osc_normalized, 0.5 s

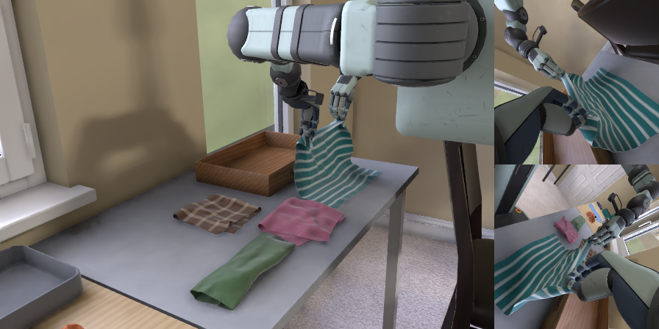R 439 -438 907, 7 5 -100, 2 100 5, 0, tips 14 36 102, 17 48 105, 3 48 105, -10 43 102. L 443 -237 905, 5 -6 -100, -1 100 -6, 0, tips 13 -37 102, 18 -47 105, 4 -45 104, -10 -42 102. Base. Camera -79 778 1223, 54 -77 -33, -82 -56 -4

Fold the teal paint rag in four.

[0.080, 0.002, -0.257, -0.003, -0.057, -0.012, 1.00, 0.000, 0.000, 0.000, 0.000, 0.000, 0.000, 0.000, 0.000, 0.000, 0.000, 0.000, 0.000, 0.072, 0.001, -0.258, 0.003, -0.058, 0.010, 1.00, 0.000, 0.000, 0.000, 0.000, 0.000, 0.000, 0.000, 0.000, 0.000, 0.000, 0.000, 0.000, 0.000, 0.000, 0.000]
